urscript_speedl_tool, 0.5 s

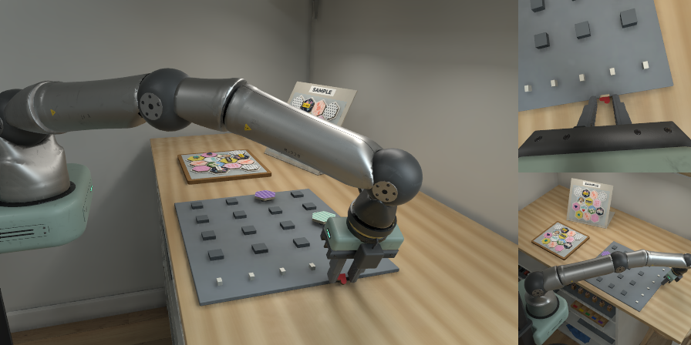R 142 388 613, -16 91 38, 98 9 19, 26. Camera 1230, 0 32 95, 100 0 0

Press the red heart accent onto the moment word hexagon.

speedl(in_tool([-0.001, 0.000, 0.004, 0.00, 0.00, 0.00]), a=5)
rq_move(206)
